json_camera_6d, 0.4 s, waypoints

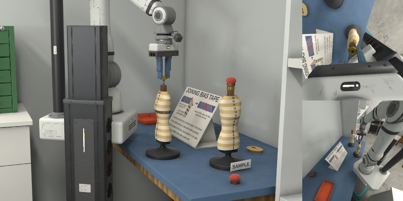R 48 -97 1654, 0 99 16, -77 10 -63, 26. Base. Camera 495, 1 -99 -17
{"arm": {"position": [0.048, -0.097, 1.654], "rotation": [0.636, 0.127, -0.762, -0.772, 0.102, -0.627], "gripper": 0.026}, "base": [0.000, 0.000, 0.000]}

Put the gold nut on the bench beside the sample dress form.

{"arm": {"position": [0.047, -0.108, 1.653], "rotation": [0.634, 0.130, -0.762, -0.773, 0.102, -0.626], "gripper": 0.000}, "base": [0.000, 0.000, 0.000]}
